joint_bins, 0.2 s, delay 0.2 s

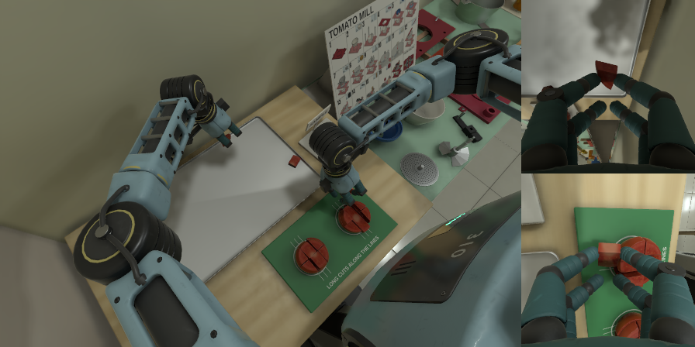R joints 66 32 -101 114 -104 94 81, 271 -120 922, -28 -26 -93, -95 -7 30, 21, tips 19 -17 131, 19 20 131, -19 13 130, -19 -13 130. L joints 70 19 -84 61 -90 64 42, 573 39 957, 3 -37 -93, 100 9 0, 13, tips 18 13 131, 19 -16 132, -19 -10 130, -19 10 130. Torso joints 824. Base. Camera 198 206 1554, 34 -26 -90, -57 -82 2

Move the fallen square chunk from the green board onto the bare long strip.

134 129 119 137 119 125 73 14 128 128 128 128 128 128 128 128 128 128 128 128 129 132 124 139 124 131 119 0 128 128 128 128 128 128 128 128 128 128 128 128 128 128 128 128
